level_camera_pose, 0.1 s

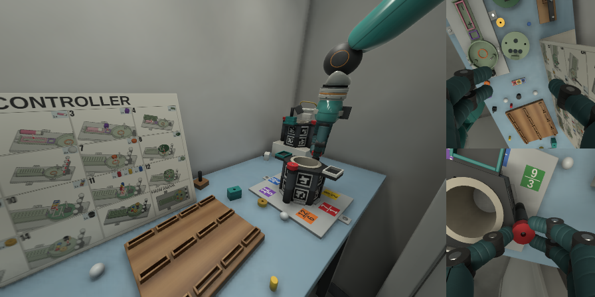R 279 160 412, 0 100 5, 54 -5 84, 14, tips 0 -15 145, 12 16 146, -12 16 146. L -380 -2 46, 0 100 0, -28 0 96, 62, tips 0 40 145, 12 -39 146, -12 -39 146. Base. Head -46 20. Camera 290, 0 34 94, 100 0 0
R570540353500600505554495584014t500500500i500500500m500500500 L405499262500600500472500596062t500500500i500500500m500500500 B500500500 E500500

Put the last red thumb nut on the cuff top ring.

R570540353502600504588496548000t500518492i500484493m500486494 L405499262500600500472500596063t500501500
